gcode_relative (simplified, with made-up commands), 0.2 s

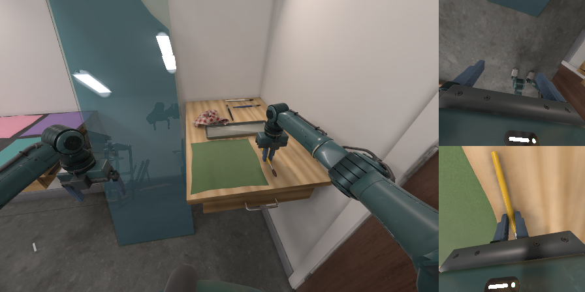R 607 -307 832, -1 0 -100, -6 -100 0, 15. L 497 286 872, 0 0 -100, 0 -100 0, 110. Base. Head -10 38. Camera 114 -15 1314, 78 -14 -62, -17 -98 0

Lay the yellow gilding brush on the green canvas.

T1 G91 G1 X0.0 Y0.0 Z0.0 A0.0 B0.0 C0.0 S9.7
